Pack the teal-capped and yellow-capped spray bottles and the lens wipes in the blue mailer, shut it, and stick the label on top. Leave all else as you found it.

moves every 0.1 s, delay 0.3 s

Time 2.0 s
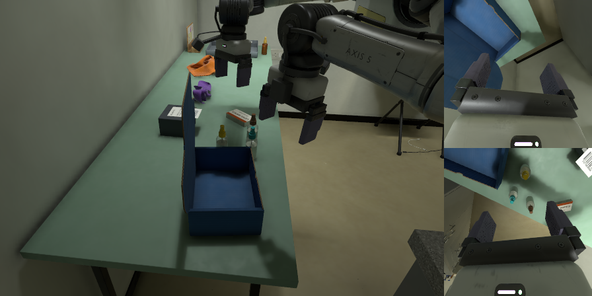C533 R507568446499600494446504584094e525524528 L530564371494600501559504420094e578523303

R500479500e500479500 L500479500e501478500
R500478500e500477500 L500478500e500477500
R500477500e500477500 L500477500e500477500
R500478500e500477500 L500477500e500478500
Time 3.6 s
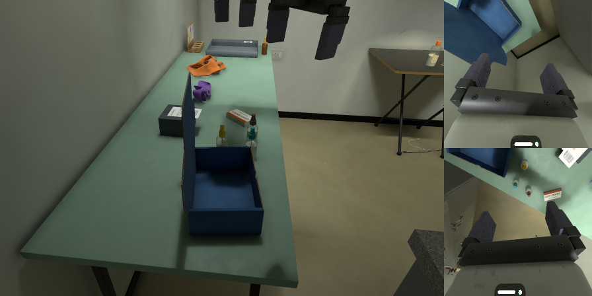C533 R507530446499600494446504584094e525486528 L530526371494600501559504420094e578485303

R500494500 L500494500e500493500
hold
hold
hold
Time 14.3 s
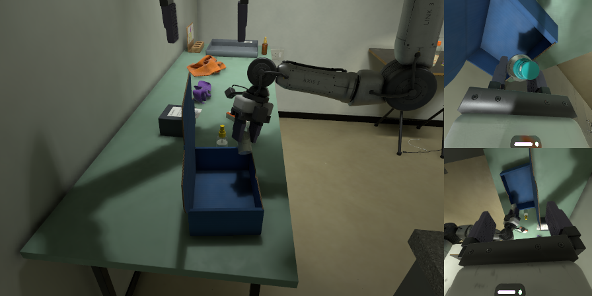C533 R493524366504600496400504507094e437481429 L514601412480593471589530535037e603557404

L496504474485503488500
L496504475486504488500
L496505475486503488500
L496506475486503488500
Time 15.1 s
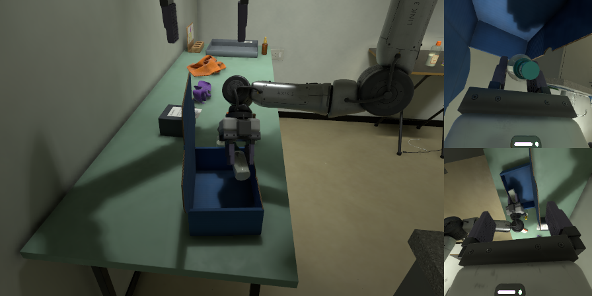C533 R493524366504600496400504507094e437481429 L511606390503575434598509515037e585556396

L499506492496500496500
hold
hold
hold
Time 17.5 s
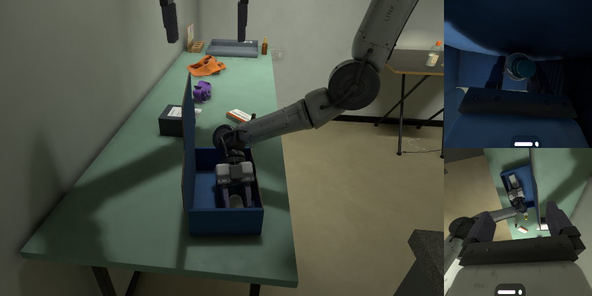C533 R493524366504600496400504507094e437481429 L510630380510566425599500513044e571554399

hold
L500488502
L499475505
L499468510502499504500
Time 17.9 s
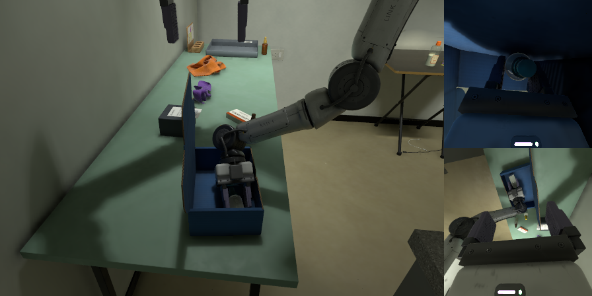C533 R493524366504600496400504507094e437481429 L510630380510566425599500513044e571554399

L499467517504497508500
L499472523505495512500
L498479526507493515500
L497484528508493516500
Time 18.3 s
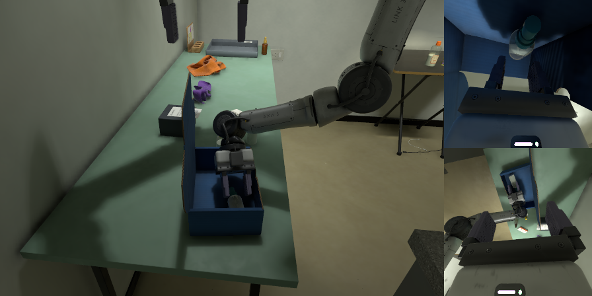C533 R493524366504600496400504507094e437481429 L510618385507569428599505515044e579556397

L498486528508493516500
L498487527508493516500
L498487527509493516500
L497487527509494516500
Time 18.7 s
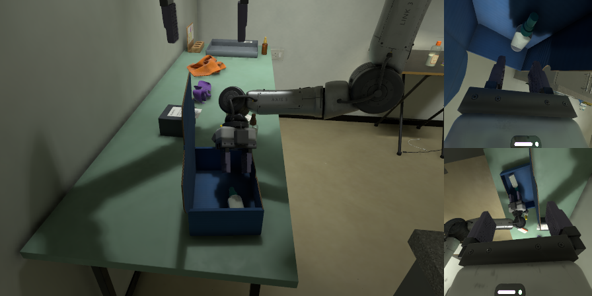C533 R493524366504600496400504507094e437481429 L509610396498577436593525526044e586557402

L497488528509494516500
L498490527510495516500
L498492526511496515500
L499494525511496515500
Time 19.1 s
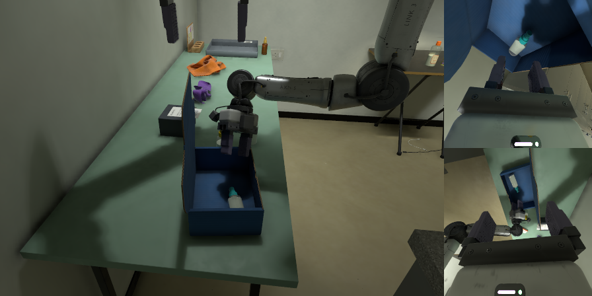C533 R493524366504600496400504507094e437481429 L508604410482584448581542541044e593557408

L499496525512495514500
L501498524513494513500
L502499522513494513500
L503501521513493512500
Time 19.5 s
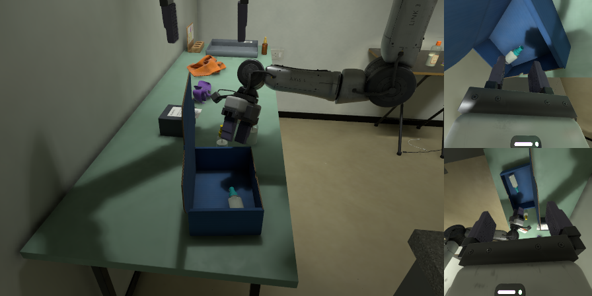C533 R493524366504600496400504507094e437481429 L508602419469586460569549553044e600557413

L503503520513492511500
L503503519514492510500
L504504517514492510500
L505505516514491510500
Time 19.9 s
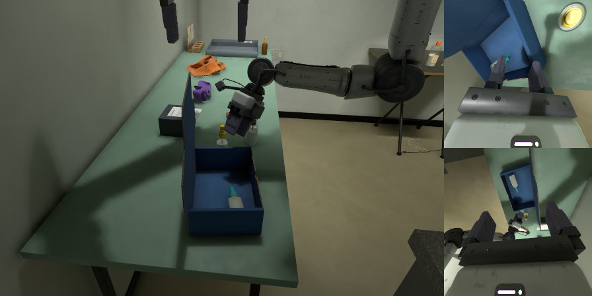C533 R493524366504600496400504507094e437481429 L509602428458587474554548569044e607556418

L505506516515491509500
L505506515515491508500
L505506514515491508500
L505507514515491507500
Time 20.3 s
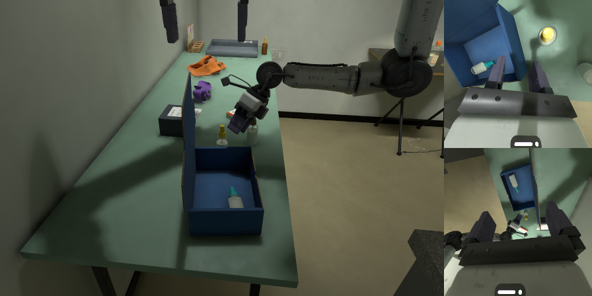C533 R493524366504600496400504507094e437481429 L511604436448585486538537585044e614554422

L505508514516491507500
L504509514516491507500
L503510513515492506500
L500511511512494505500
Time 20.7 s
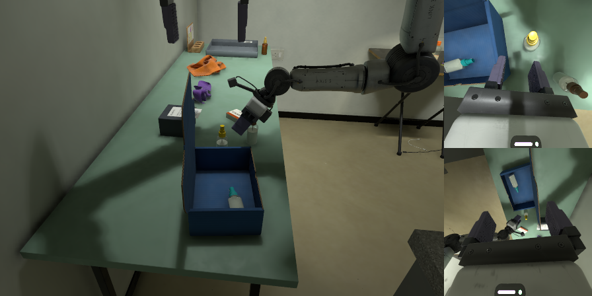C533 R493524366504600496400504507094e437481429 L513607442441580498522519596044e619552426

L497511507509495503500
L497507504
L499502501502500500500
hold
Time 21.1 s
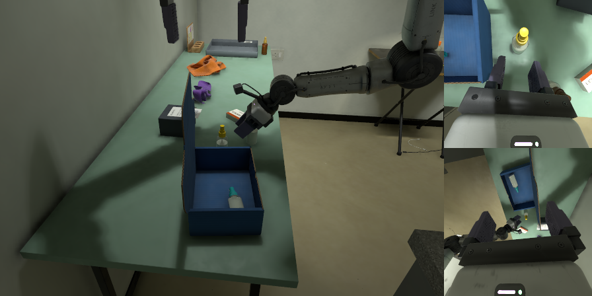C533 R493524366504600496400504507094e437481429 L514612446435576506512502599044e620551428

L501500499500500500500
L500500501
hold
L498502500500500500522
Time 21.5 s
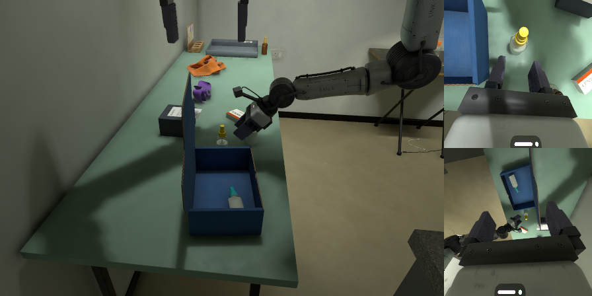C533 R493524366504600496400504507094e437481429 L514612446435576508511500599044e620552428

L492509500
L484518501
L478524502
L477525502
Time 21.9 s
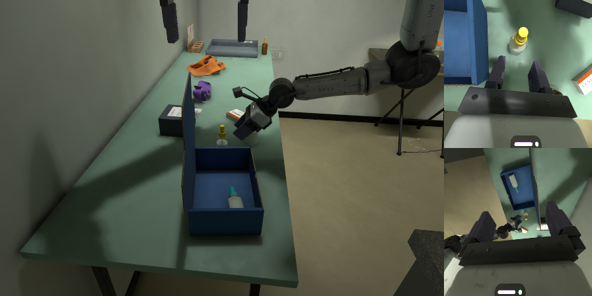C533 R493524366504600496400504507094e437481429 L512614447435576507511500599046e618552428

L480522502
L486517501
L493509501
hold
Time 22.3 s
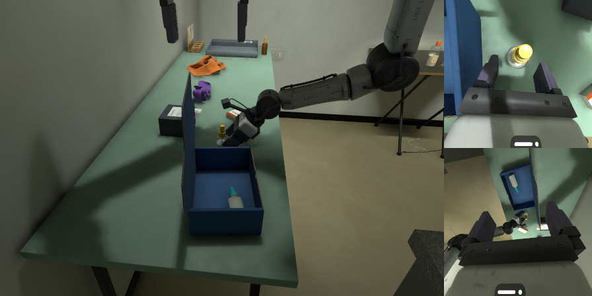C533 R493524366504600496400504507094e437481429 L503624448435576507511500599066e606554430

hold
hold
L500500500500500500469
hold
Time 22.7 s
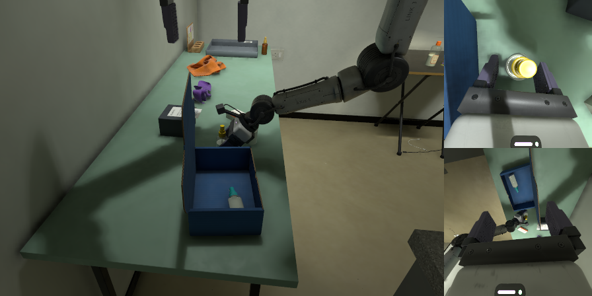C533 R493524366504600496400504507094e437481429 L501627448435576507511500599066e603555430

hold
hold
hold
hold
hold
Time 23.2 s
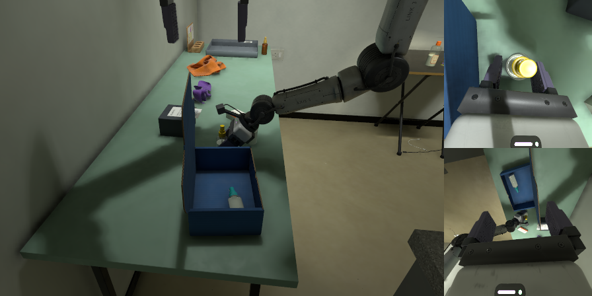C533 R493524366504600496400504507094e437481429 L501627448435576507511500599045e603555430

hold
hold
hold
R498507510495500499486
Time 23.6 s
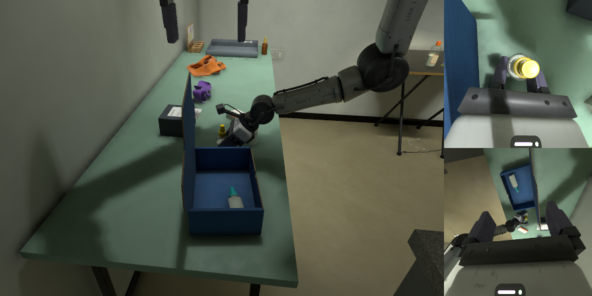C533 R493524366504600496400504507094e437481429 L501627448435576507511500599036e603555430

R495515522490499499500
R492522534486498498500
R491525539483498498500
R490527542482499498500
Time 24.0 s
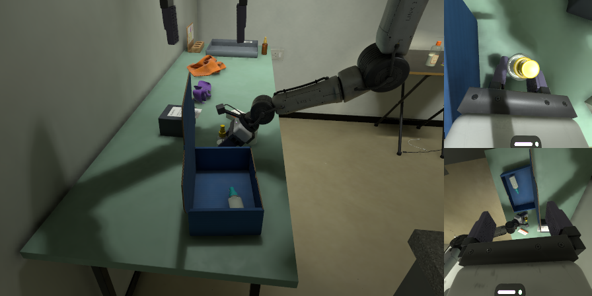C533 R492527370504599489400505506094e434483435 L501627448435576507511500599036e603555430

R490527542482499497500
R490527543482498497500
R491526543482498498500
R491526542482498498500
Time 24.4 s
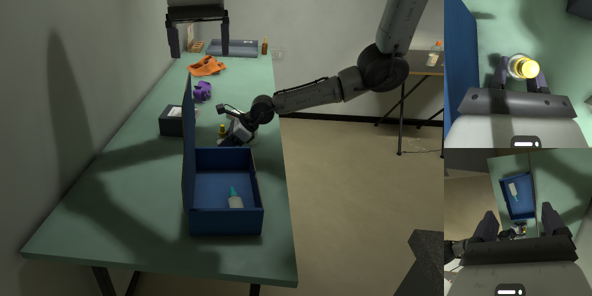C533 R488540390508591460400509501080e424494459 L501627448435576507511500599036e603555430

R491526542482498498500
R491526543483498499500
R493525544485497499500 L500497500
R497525546489496500500 L499486498498502500500
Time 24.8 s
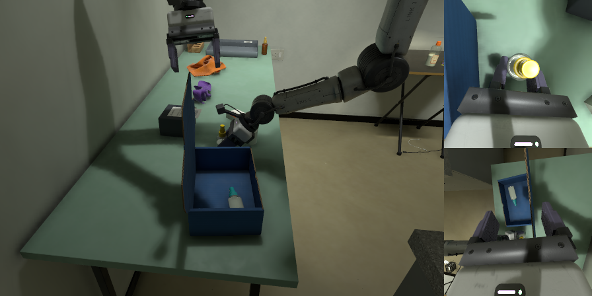C533 R485551408512577438401511496080e422503490 L501627448435576507511500599036e603555430

R501525547493494501500 L498473495495504499500e509501491
R507523547496493504500 L497464491490507499500e509502486
R512523547500492506500 L496461487487510498500e505502482
R516522547501492507500 L495464486485512497500
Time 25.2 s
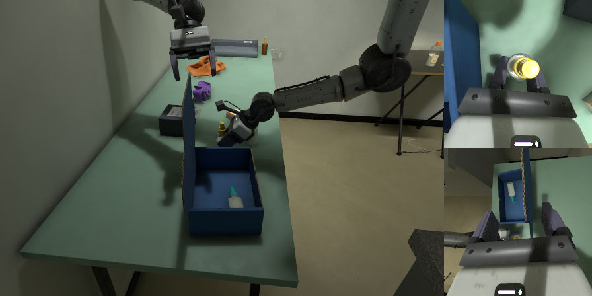C533 R484560426515568429401510488080e427504518 L501621447436576507514503599036e605555428

R516522547501492508500 L494468485485513497500
R516522548501492507500 L495471485485512497500
R516521547501492505500 L495474484485511496500
R517521547501491504500 L496483482484510495500
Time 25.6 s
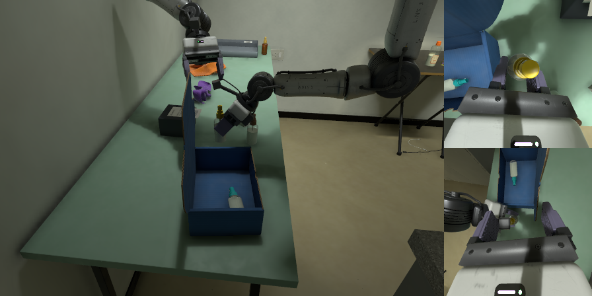C533 R491570446517570431403500477080e433502532 L499605441439579501531522592036e605556420

R518521548501491504500 L497492480484508494500
R518521548502491503500 L498499479484507493500
R518521548502491502500 L498502478484508492500
R518521548502491501500 L498504478484508491500
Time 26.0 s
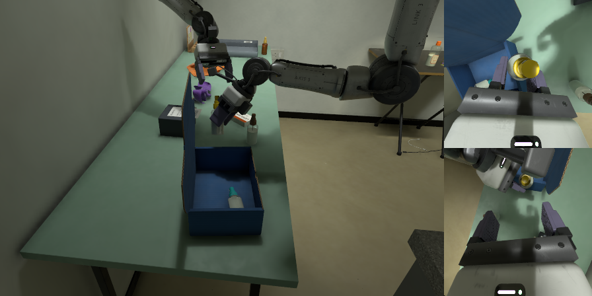C533 R499579466520572434407493464080e438500542 L497598434444582491546540579036e601557413

R519520548503491500500 L499504478484508491500
R520520548503491499500 L500504478485508491500
R519521548503490499500 L500504477486508490500
R519522547504490498500 L499504478486508489500
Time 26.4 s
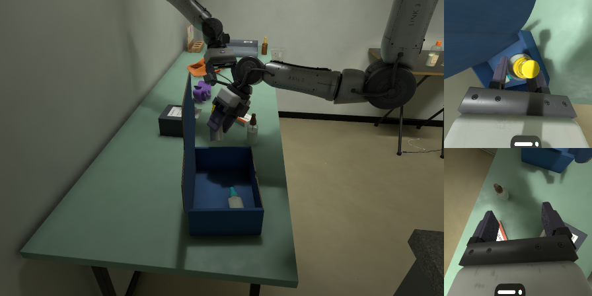C533 R507587487527575439413493452080e442500548 L496599425452584477560551562036e595557407

R519523544504491498500 L499503479486508489500
R515521534503493498500e507513499 L499504478486508489500
R511518523501495498500 L500504478486508489500
R504511510 L499503477487508488500
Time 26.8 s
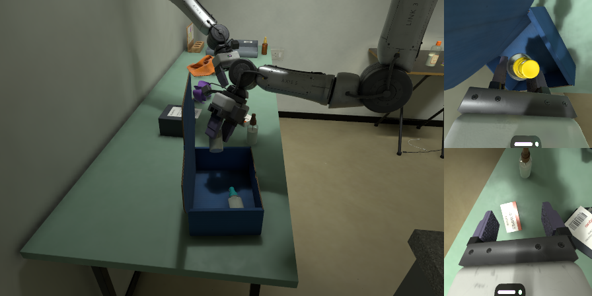C533 R516597507537577448420498440080e446502551 L496601415461585464574552542036e590557401

R501504504 L499503479487507488500
R500501500501500500500 L499504479487507487500
L500504478488507487500
L499503478489508486500
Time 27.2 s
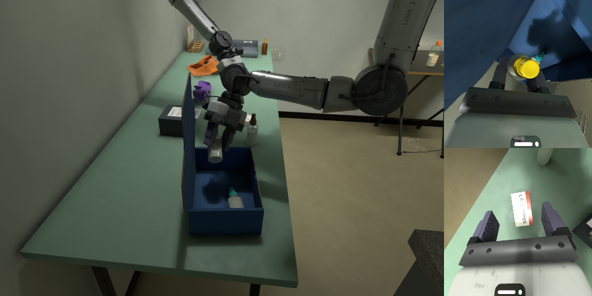C533 R519602513541576450423500436080e448505550 L495602406470582451586545523036e584556396

L499504478489508486500
L499504479489507486500
L500505479489507486500
L499505478489506485500
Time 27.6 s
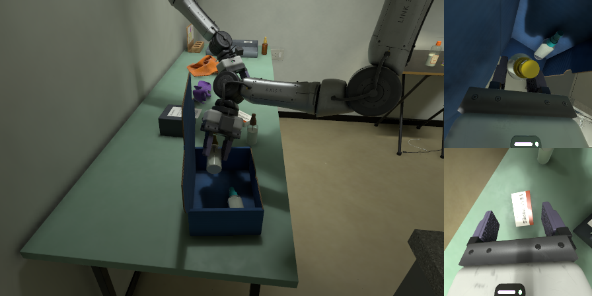C533 R519602513541577451423500436080e448505550 L495604396479577439595530505036e578554391

L500507479490506485500
L499509483492505488500
L500509486494503491500
L500506493
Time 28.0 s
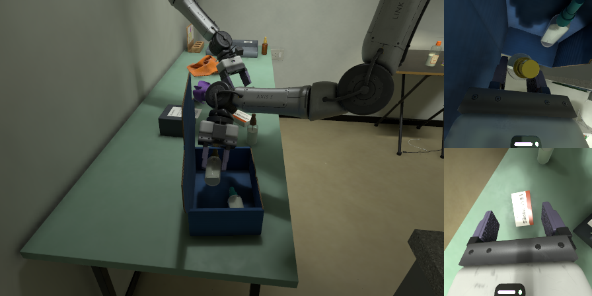C533 R519602513541577451423500436080e448505550 L494607387489569429599508492036e571552388

L500502498499501499500
hold
hold
R501511499 L499511499
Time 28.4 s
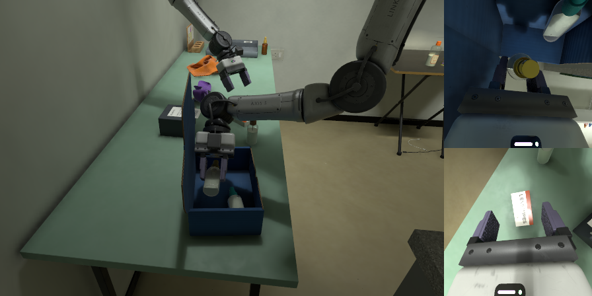C533 R519602513541577451423500436080e448505550 L494609383492565425599500489036e569552387

R502523497 L500524497
R503531495 L501532496
R503536495 L500533495
R503537496 L499529497
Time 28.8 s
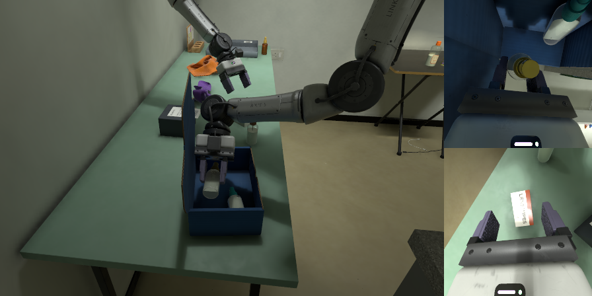C533 R520607512541577450423500436080e449509549 L494614383492565425599500489036e567552389

R503535496 L500522497
R503529496 L500517498
R503523497 L499514498
R502519499 L499508499
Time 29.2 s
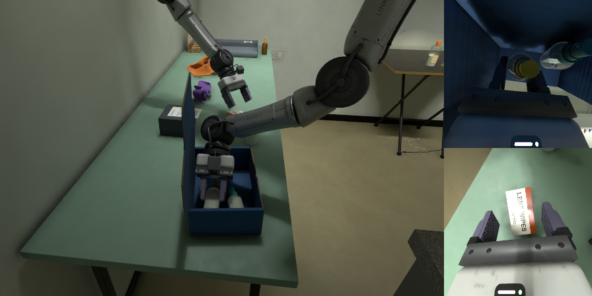C533 R521622510541576450423500436080e454521543 L494627381492565425599500489036e562551394

R501516499 L500502500
R501509498
R500503499
hold
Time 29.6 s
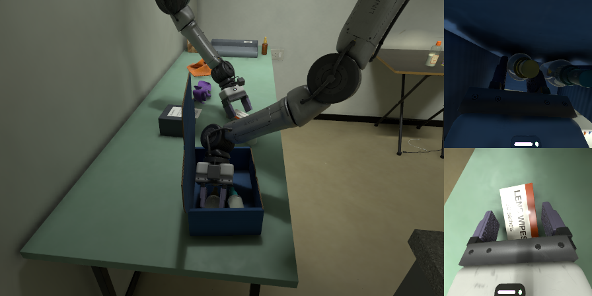C533 R522631509541576450423500437080e458527539 L494631380491565425599500489036e560551396

hold
R500500500500500500477 L500500500500500500507
hold
hold
